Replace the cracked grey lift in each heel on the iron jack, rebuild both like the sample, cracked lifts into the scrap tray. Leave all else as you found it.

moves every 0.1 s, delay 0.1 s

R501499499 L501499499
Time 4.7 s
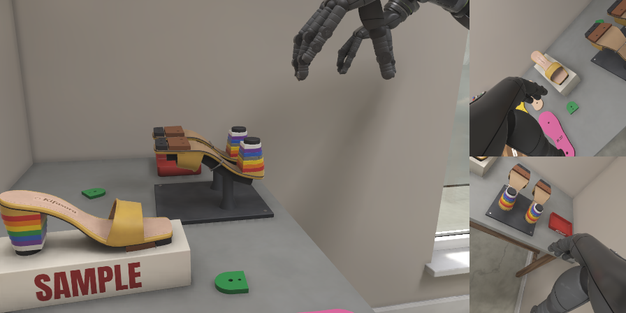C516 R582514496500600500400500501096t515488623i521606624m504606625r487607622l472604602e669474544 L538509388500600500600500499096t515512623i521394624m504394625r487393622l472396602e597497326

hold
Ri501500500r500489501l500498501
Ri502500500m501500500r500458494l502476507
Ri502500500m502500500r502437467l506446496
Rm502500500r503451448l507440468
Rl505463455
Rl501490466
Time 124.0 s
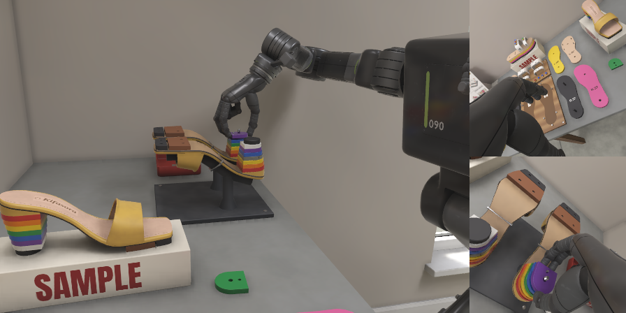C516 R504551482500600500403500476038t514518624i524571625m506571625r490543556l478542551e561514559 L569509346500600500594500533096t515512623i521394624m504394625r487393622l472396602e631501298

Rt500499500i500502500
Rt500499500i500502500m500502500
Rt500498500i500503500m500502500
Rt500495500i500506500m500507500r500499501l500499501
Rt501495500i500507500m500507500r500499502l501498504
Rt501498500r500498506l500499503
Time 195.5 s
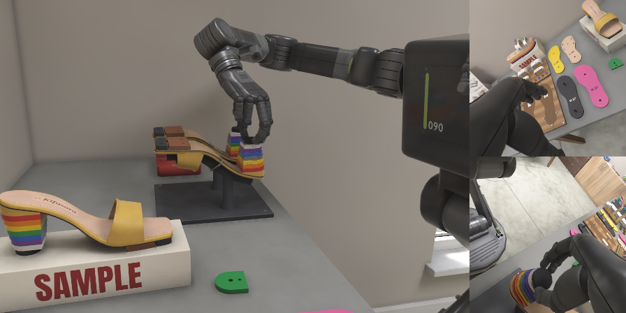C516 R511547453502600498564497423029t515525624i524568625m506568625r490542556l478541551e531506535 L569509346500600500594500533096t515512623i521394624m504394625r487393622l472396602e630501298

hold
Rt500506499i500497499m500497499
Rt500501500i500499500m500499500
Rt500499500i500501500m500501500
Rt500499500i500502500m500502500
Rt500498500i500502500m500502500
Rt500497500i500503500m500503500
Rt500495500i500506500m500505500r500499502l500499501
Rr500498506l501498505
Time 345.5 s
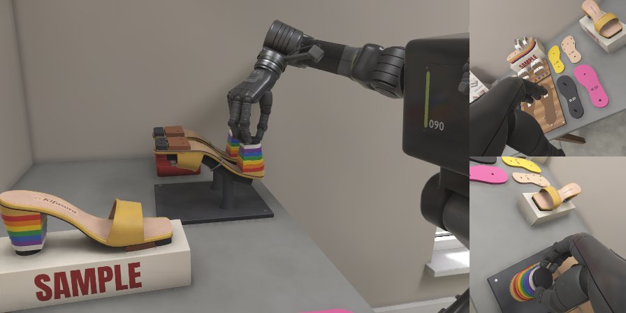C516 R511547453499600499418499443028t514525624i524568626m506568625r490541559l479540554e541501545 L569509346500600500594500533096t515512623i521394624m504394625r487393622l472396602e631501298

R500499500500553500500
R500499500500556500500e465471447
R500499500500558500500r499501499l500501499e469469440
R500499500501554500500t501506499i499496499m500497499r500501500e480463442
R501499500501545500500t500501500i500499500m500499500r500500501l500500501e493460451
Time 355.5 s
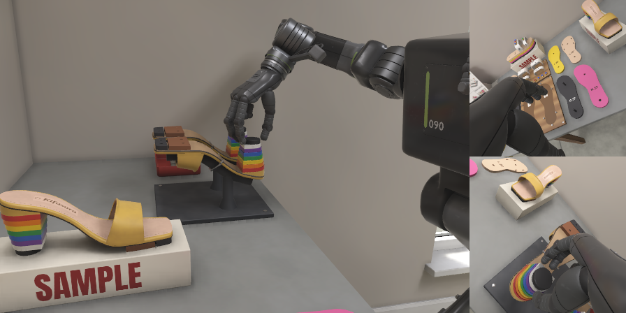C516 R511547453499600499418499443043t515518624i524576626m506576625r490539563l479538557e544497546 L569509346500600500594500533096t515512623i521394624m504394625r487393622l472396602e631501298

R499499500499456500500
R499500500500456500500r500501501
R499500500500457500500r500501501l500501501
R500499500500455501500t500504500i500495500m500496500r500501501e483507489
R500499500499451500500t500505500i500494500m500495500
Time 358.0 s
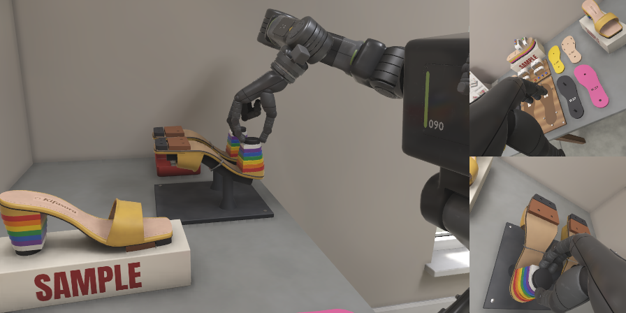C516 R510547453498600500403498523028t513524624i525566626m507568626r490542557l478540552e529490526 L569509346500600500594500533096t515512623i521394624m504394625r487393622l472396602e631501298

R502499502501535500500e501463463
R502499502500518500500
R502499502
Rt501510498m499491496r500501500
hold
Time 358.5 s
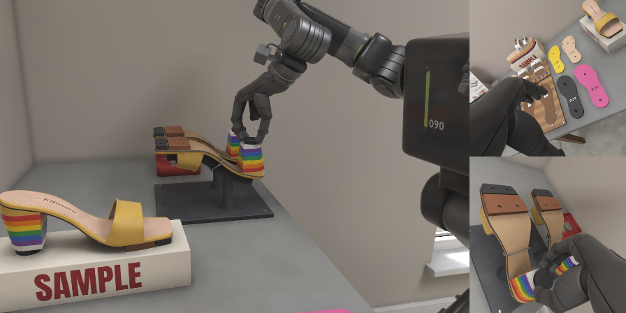C516 R510547452498600501426497567027t517525624i525565625m507569626r490542556l478541551e527477510 L569509346500600500594500533096t515512623i521394624m504394625r487393622l472396602e631501298

Rt501506499i499496499m500495498
Rt500501500i500499500m500500501r500499500
Rt500499500i500501500m500501501
Rt500499500i500502500m500502500
Rt500498500i500502500m500502500
Rt500498500i500502500m500503500
Rt499494500i499509500m500506500r500499502l500499502
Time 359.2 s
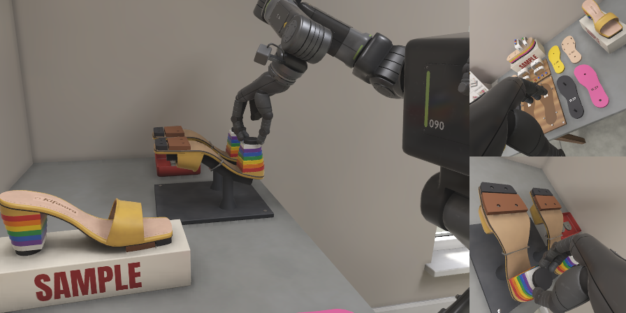C516 R511547453498600502426498567033t517523624i525569626m506571626r490542556l478541551e527477510 L569509346500600500594500533096t515512623i521394624m504394625r487393622l472396602e631501298

Rt499495500i498509499m500505499r500499504l500499503
Rt499497500i499505499l501498506
Rr500499506
R500499501500495500500t499500500i500499500m500499500l500500503
R500499501500482500500m500499500r500500504l500500502
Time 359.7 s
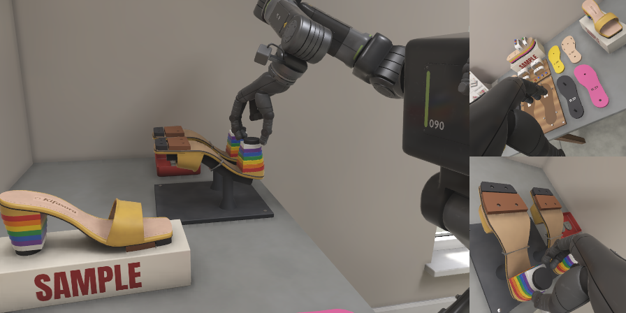C516 R511547453499600501424498565044t516518624i524576625m506576625r490540563l478539557e527477510 L569509346500600500594500533096t515512623i521394624m504394625r487393622l472396602e631501298

R500499501500467500500r500500502l500500502e510507530
R501499502500453500500r500500502
R501499502500445500500l501500501e524523558
R501499502499444500500
R501499501499445500500
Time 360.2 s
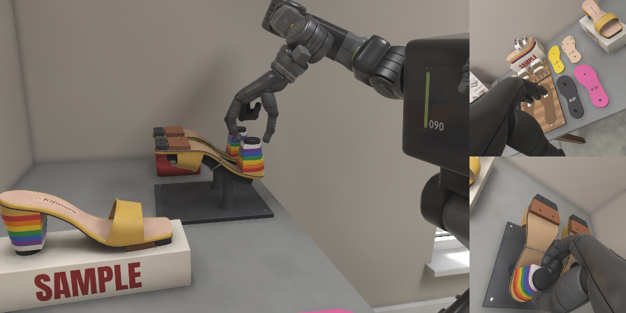C516 R511547453499600500400499491043t515518624i524576625m506576625r490540566l479539559e536486534 L569509346500600500594500533096t515512623i521394624m504394625r487393622l472396602e631501298

R500499501499448500500e530534545
R499499501499451500500t500501500m500499500
R499499500499454500500t500505500i500496500m500495500
R500500500499456500500
R499499500499457500500t500504500i500496500m500495500
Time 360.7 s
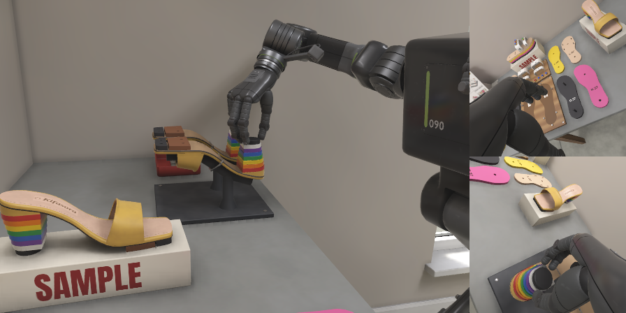C516 R511547453499600499436499423038t515520624i524574625m506573625r490540566l479539559e546498548 L569509346500600500594500533096t515512623i521394624m504394625r487393622l472396602e631501298

R499499500499459500500t500504500i500496500m500495500
R500499500500466501500i500496500m500495500e494499495
R500500500500492501500t499499500i500496500m499500500
R501500500500519500500i500496500m500501500
R502499501500536500500t500504499i499500500m500498499
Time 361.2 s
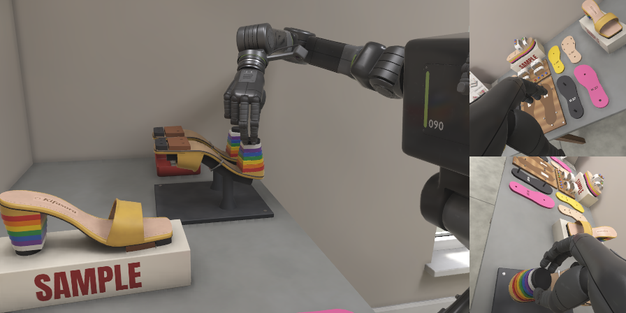C516 R511547453500600498469498405032t515522624i524568625m506569626r490540566l479539559e546501549 L569509346500600500594500533096t515512623i521394624m504394625r487393622l472396602e631501298

R501499501500542500500t501509499i499498500m500495499r500500498l500500499
R500499500500544500500t501513498i499496499m500492498r500500497l500500497
R500499500500545500500i499493498m500491497
R500499500500547500500t503511497r500500497l501500497
R500500499500551500500r500500497e473467463
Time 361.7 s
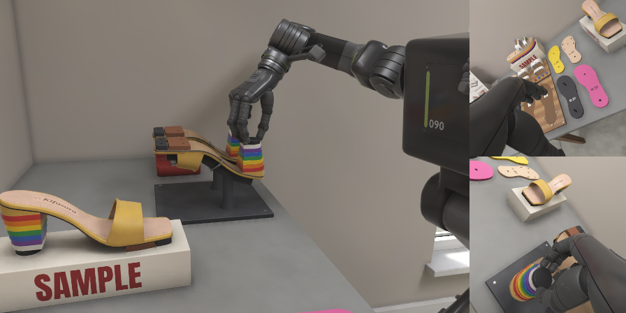C516 R511546453498600499411498454028t513526624i524568625m507568625r490540563l479539556e542495544 L569509346500600500594500533096t515512623i521394624m504394625r487393622l472396602e631501298

R500500499500553500500t505511498i499495499r500500497l501501498
R501501500500550500500t506510498m499494498r500500497l500500498
R500502500500542500500t506504500i500499500m500498500l500501498e479475453
R500504500501528499500t503502499i500501500m500497499r499501499
R500504500501513499500
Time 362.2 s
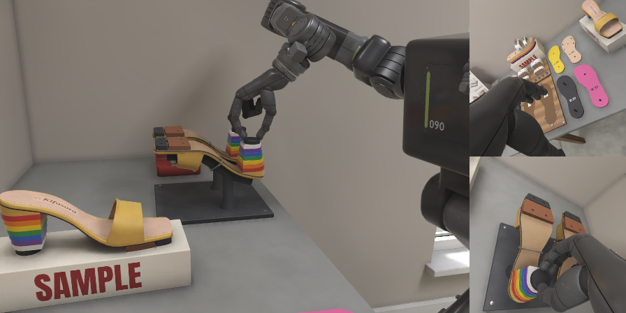C516 R511546453497600501404497528019t512531622i523565624m506566625r490540559l479540553e531480523 L569509346500600500594500533096t515512623i521394624m504394625r487393622l472396602e631501298

Rt503503500i499500500m500497499r499502499l500501500
Rt504504500i500499500m500496499
Rt504505500i500498500r500501499l500500499
R501504500500505499500t504506499m499495499
R500504500499512499500t504507498i500498499m499494498
R500504499499518499500t504508498i500497499
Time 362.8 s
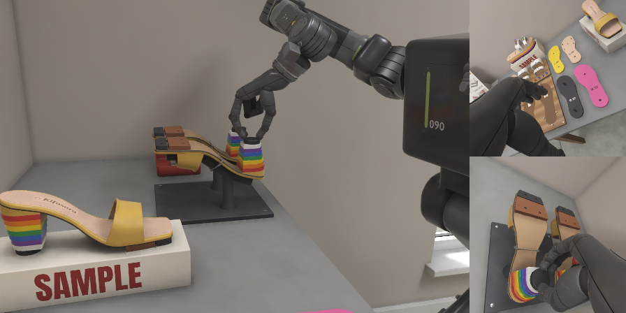C516 R511546453497600501407497535018t512532622i523564624m506566625r490542558l478541552e530479519 L569509346500600500594500533096t515512623i521394624m504394625r487393622l472396602e631501298

R500504499500522499500t505509498m500493497
R500504500500522499500t506510497r500501499
R500504500500520499500t507511497i499497499m500492497l500501500
R500504500499513498500
R500504499499506498500r500500499l500501499
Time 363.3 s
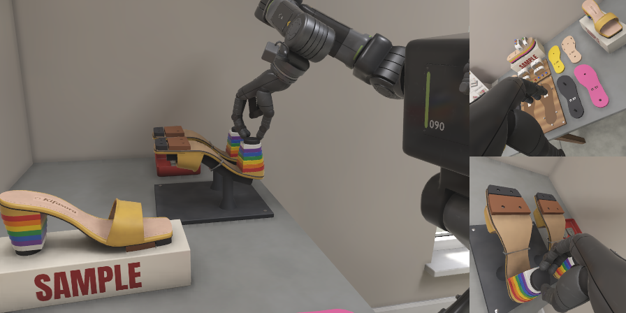C516 R511546453497600502423496563017t508533622i524563624m506565625r490543557l478541552e527478512 L569509346500600500594500533096t515512623i521394624m504394625r487393622l472396602e631501298

hold
hold
R501494500e504493501
R504484500499498498500t509506499i499501500m500497498r500500501l501499501e511484503
R510470501499494499500t507490502i500513502m500509500r500499502l501498503e519476509
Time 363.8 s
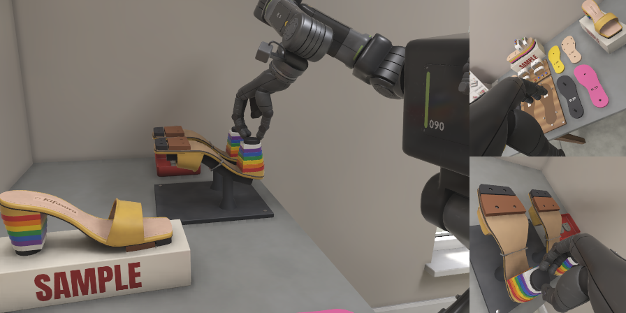C516 R511544453498600502426497567011t512536621i523562623m506562623r490543556l478542551e529475511 L569509346500600500594500533096t515512623i521394624m504394625r487393622l472396602e631501298

R518464504499490499500t501469504i501525503m500526503r500499505l501497505e523478516
R523459506499488499500t500469503i501523501m500525502r500498508l500499505
R526461507500488499500l500499503
R525465507500489499500r500499504l500500502
R523470506500490499500r500500502l500500502
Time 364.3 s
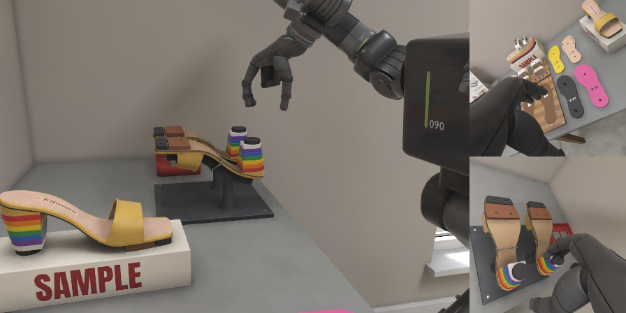C516 R521526455498600501415498552068t515506625i524588625m506589625r490540565l478539557e540466520 L569509346500600500594500533096t515512623i521394624m504394625r487393622l472396602e631501298

R518482504500493498500
R512493503500495499500l501500502
R506499502
hold
hold
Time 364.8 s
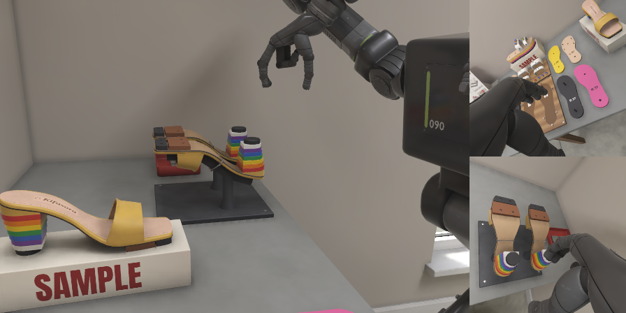C516 R528519457499600500410499543070t515504625i524589625m506589625r490540566l479539559e543466524 L569509346500600500594500533096t515512623i521394624m504394625r487393622l472396602e631501298

hold
hold
hold
hold
hold
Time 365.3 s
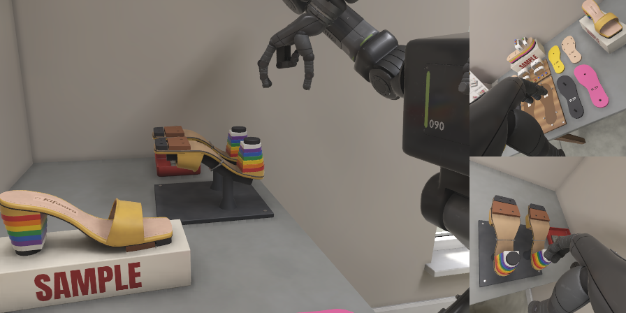C516 R528519457500600500410500543070t515504625i524589625m506589625r490540566l479539560e543466524 L569509346500600500594500533096t515512623i521394624m504394625r487393622l472396602e631501298

hold
hold
hold
hold
hold
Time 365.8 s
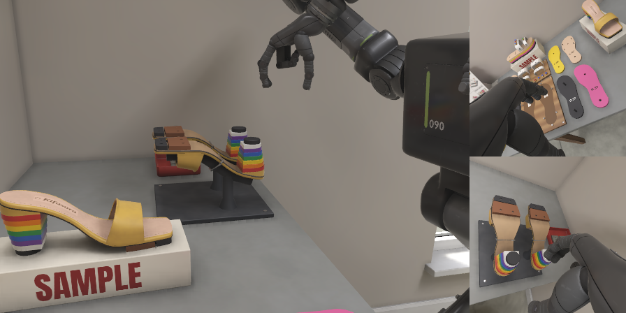C516 R528519457500600500410500543070t515504625i524589625m506589625r490540566l479539560e543466524 L569509346500600500594500533096t515512623i521394624m504394625r487393622l472396602e631501298

done
